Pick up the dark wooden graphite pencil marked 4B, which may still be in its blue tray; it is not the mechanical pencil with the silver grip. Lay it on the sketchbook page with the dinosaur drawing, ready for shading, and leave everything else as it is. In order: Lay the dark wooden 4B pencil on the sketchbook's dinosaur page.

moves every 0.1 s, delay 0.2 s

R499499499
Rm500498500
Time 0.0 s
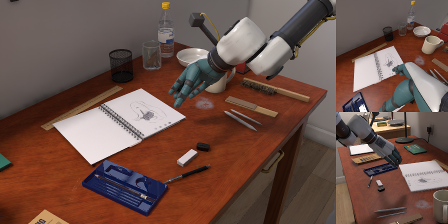C534 R504611428440575472493530595096t515488623i521606624m504606625r487607622l472604602e603529432

Ri498500500m500481499r500489501l500498501
R500498499i496500500m500456485r500458494l502476507
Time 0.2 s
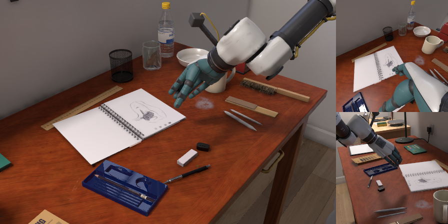C534 R504611428440575472493530595096t515488623i521606624m504606625r487607622l472604602e603529432

Ri495500500m502446462r502437467l506446496
Rm502461457r503452448l507440467
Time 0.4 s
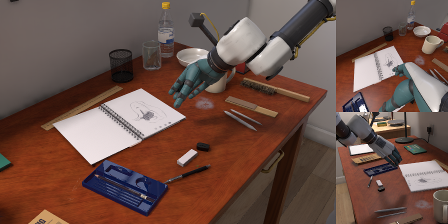C534 R504611428440575472493530595090t515488623i519605624m504582622r487588622l472596606e603529432

Ri498500500m502484471l505464455
Rl501491467
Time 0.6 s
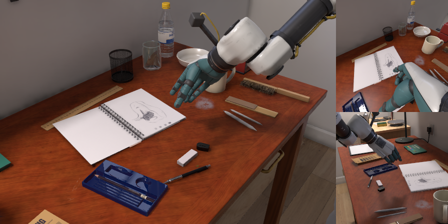C534 R504611428440575472493530595075t515488623i516605624m505551598r489548600l476560604e603528433

Rm500499494l500501485
Rt500501500i500499500m500500495r500500495
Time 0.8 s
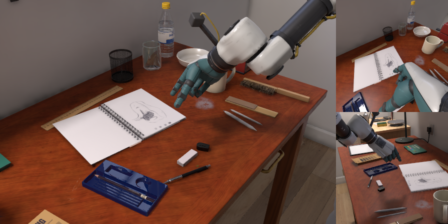C534 R504611428440575472493530595071t515488623i515605624m506543579r490540571l479538566e603528433

R498499497504498499500t500512501i500489501l500501497
R496498493510494498500t500515501i500487501
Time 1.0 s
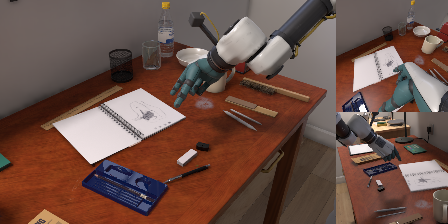C534 R504611428440575472493530595071t515488623i515605624m506543576r490540570l479538561e603528433

R494498487516489497500t500513498i500485494
R493498483520485496500t500511492i500486486
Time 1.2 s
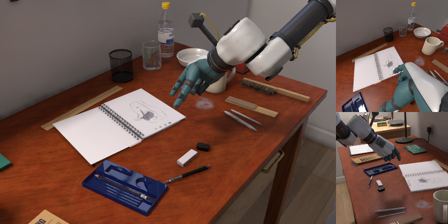C534 R504611428441576473491527596060t515495624i515597625m506543574r490540566l478539560e604530432

R491499481523481495500t501512484i501488484
R490499479525478495500t501510486i501490490
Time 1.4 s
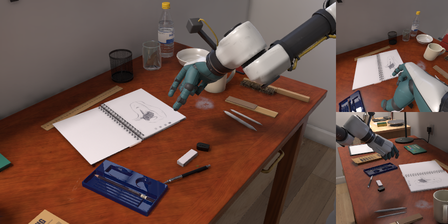C534 R503611424446581479481513597042t515506621i515584618m506543574r490540566l478539559e609546423

R489499478526476494500t500511491i501490496
R489499478525474494500t501511496i501490499
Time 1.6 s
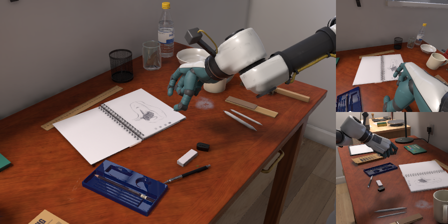C534 R501611422450585483471501596032t516513612i516578610m506543574r490540566l478539559e610551419

R488499478524473493500t501510499i501488500
R489499477522472493500t501509499i501495500
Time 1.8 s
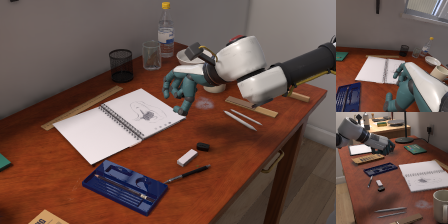C534 R500611418456589491455486588023t516519607i517572608m506543574r490540566l478539559e611559412

R489500477520471493500i501495500
R489500477519470493500t500505500
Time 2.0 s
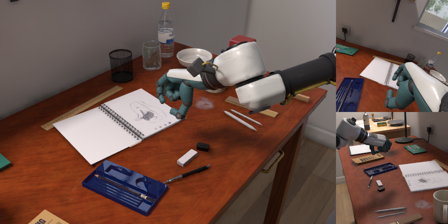C534 R498611414461592498439476575013t517526607i517565608m506543574r490540566l478539559e611563407

R489500477518470492500t499497499i500495498
R489500476518469492500t501505497i502489495m500500498r500501498l501500498
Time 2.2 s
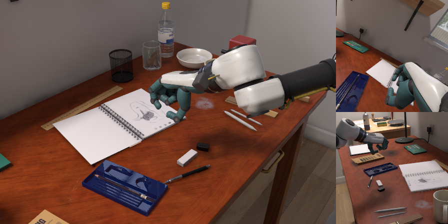C534 R496611409465594503424470558008t517530606i518563608m506543574r490540566l478539559e611566404

R489500477517469491500t500501499i500498499m500501500r500501500l501500500
R488500477516468491500t501508497i501494497m500500499r500500498l500500499
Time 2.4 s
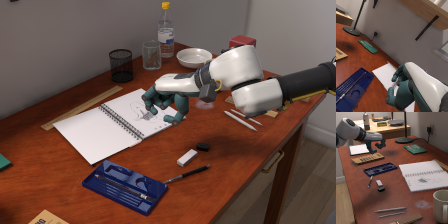C534 R494612405469595508413468537007t517529606i518560607m506543574r490540566l478539559e610568401

R489500477514468490500t500500502i499506503m500500502r500500501l500500501
R489500476514468490500m500500501
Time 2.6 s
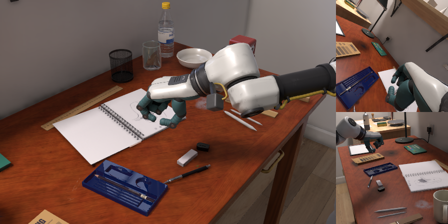C534 R491612400473595514404472508001t518534604i519556605m506544573r490540565l479539559e607570399

R489500477514468490500
R489501477514468489500
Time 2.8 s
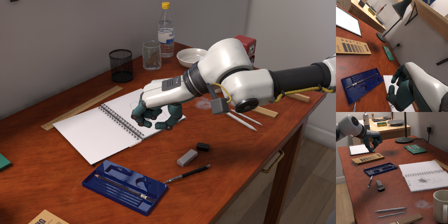C534 R490612397476596516403477490001t518535605i519558606m506543574r490540565l479539559e605571399

R489502477513468488500t500499500
R489502476513468487500
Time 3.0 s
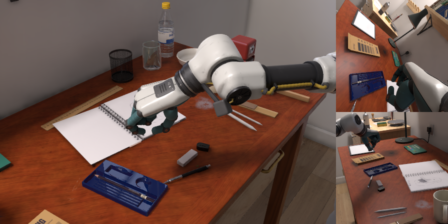C534 R488612392478595521407485467004t518533606i518561608m506544574r490540566l479539559e601572398

R490502478512470487500
R491502480511473488500
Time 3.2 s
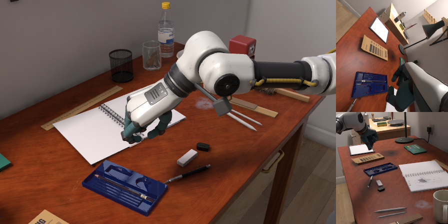C534 R486613388481595525415497447005t518533606i518561608m506544574r490540566l479539559e595574395

R492502483509477489500
R494501486508482490500
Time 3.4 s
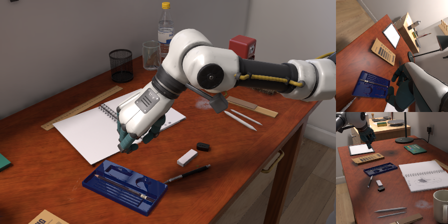C534 R484614384484594529428509432005t518532606i518561608m506544574r490540566l479539559e588577391

R496500491505488493500
R499499495
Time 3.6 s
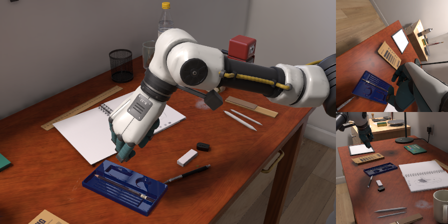C534 R482615380486593534442520421005t518532606i518561608m506544574r490540566l479539559e578579383

hold
R501499499500500500500
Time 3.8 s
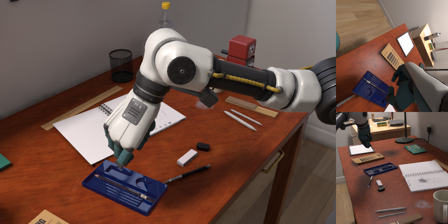C534 R482615379487593535447523419005t518532606i518561608m506544574r490540566l479539559e576579381

hold
hold
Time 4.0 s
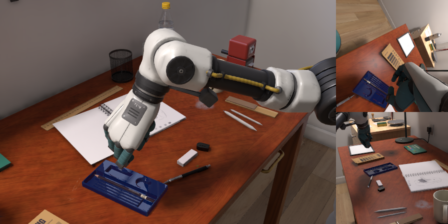C534 R482615379487593535447523419005t518532606i518561608m506544574r490540566l479539559e576579381

R500498499
hold
R500497499
R500497499
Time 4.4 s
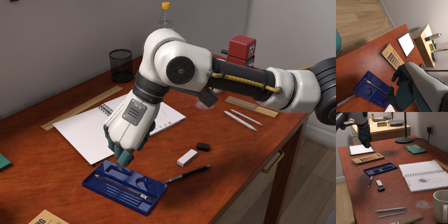C534 R482615379487593535447523418005t518532606i518561608m506544574r490540566l479539559e576579381

hold
hold
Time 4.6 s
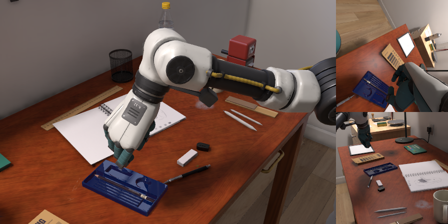C534 R482614379487593535447523419005t518532606i518561608m506544574r490540566l479539559e576579381

hold
R501503499e501504502
R501511499e501512502
R501521499e501521501
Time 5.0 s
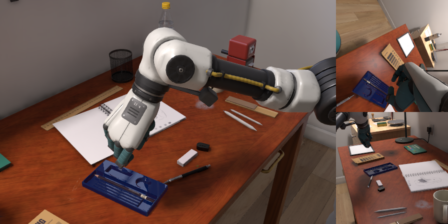C534 R482614379487593535447523419005t518532606i518561608m506544574r490540566l479539559e575579381

R500527499e501525501
R500527499e501525501
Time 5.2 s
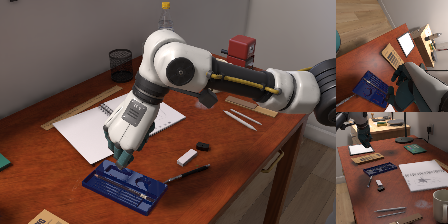C534 R482618379487593535447523419005t518532606i518561608m506544574r490540566l479539559e576583381

R500523499e501523502
R500519499e500522503
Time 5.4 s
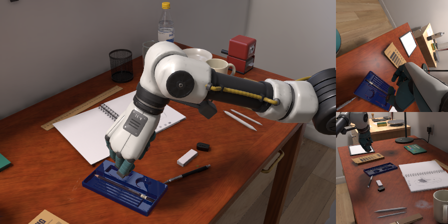C534 R482622379487593535447523419005t518532606i518561608m506544574r490540566l479539559e576585380

R500516499e500522504
R500511499e499521505
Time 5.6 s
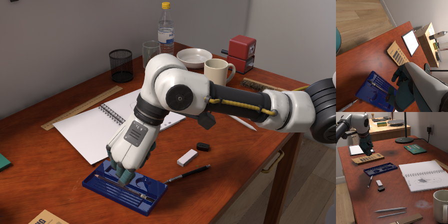C534 R482628379487593535447523419005t518532606i518561608m506544574r490540566l479539559e576590380

hold
hold
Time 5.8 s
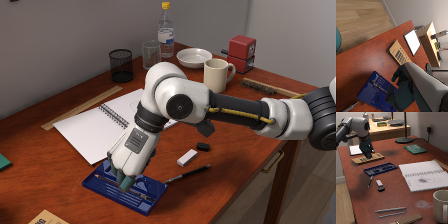C534 R482632379487593535447523419005t518532606i518561608m506544574r490540566l479539559e576597381

hold
hold
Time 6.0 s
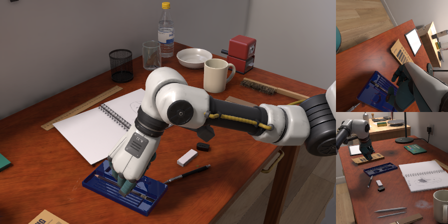C534 R482633379487593535447523419005t518532606i518561608m506544574r490540566l479539559e575598382

hold
R507508500497500495500
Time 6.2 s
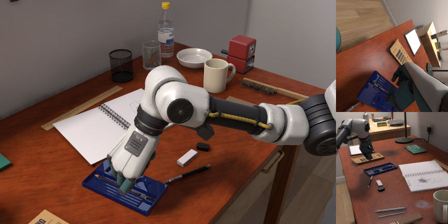C534 R482632379487593535447523419005t518532606i518561608m506544574r490540566l479539559e575598382

R512517502494500490500
R516524503492500486500
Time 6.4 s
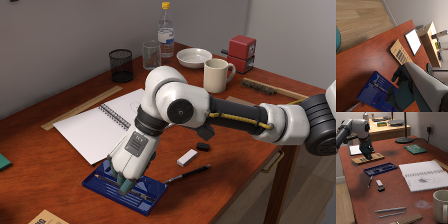C534 R482633379487593535447523419005t518532606i518561608m506544574r490540566l479539559e575598382

R514524503492500486500
R511521501493500487500
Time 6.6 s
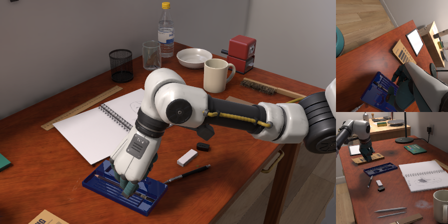C534 R484636379493595531448523418005t518532606i518561608m506544574r490540566l479539559e575597383

R507517501495500490500
R503512500497500495500
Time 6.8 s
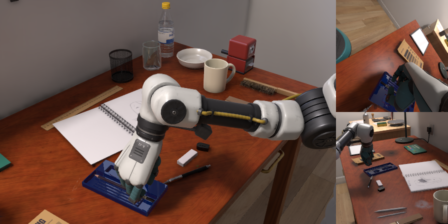C534 R488642380505597525451524416005t518532606i518561608m506544574r490540566l479539559e573596385

R502509499499500498500
R501505500
